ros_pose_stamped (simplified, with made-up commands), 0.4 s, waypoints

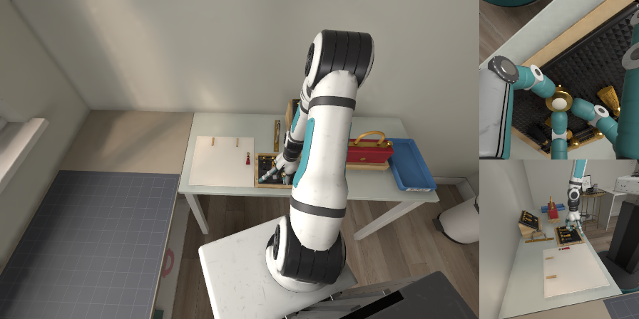R 415 -198 44, -1 0 -100, 93 -38 -1, 25, tips 0 -20 133, 105 -34 136, 13 17 132, -12 17 132, -108 -35 133. Camera 9 161 924, 52 -19 -83, -34 -94 0
pose: {position: {x: 0.4151, y: -0.1982, z: 0.0437}, orientation: {x: -0.830, y: -0.558, z: 0.002, w: 0.002}}
gripper: {position: 0.0251}
thumb: {thumb_x: 0.0000, thumb_y: -0.0204, thumb_z: 0.1328}
index: {index_x: 0.1049, index_y: -0.0338, index_z: 0.1363}
middle: {middle_x: 0.0125, middle_y: 0.0168, middle_z: 0.1325}
ring: {ring_x: -0.0119, ring_y: 0.0165, ring_z: 0.1323}
little: {little_x: -0.1084, little_y: -0.0350, little_z: 0.1334}

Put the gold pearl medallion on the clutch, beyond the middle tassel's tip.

pose: {position: {x: 0.4158, y: -0.1981, z: 0.0226}, orientation: {x: -0.830, y: -0.558, z: 0.002, w: 0.001}}
gripper: {position: 0.0227}
thumb: {thumb_x: 0.0000, thumb_y: -0.0192, thumb_z: 0.1323}
index: {index_x: 0.1082, index_y: -0.0347, index_z: 0.1333}
middle: {middle_x: 0.0116, middle_y: 0.0155, middle_z: 0.1319}
ring: {ring_x: -0.0110, ring_y: 0.0158, ring_z: 0.1320}
little: {little_x: -0.1083, little_y: -0.0349, little_z: 0.1335}
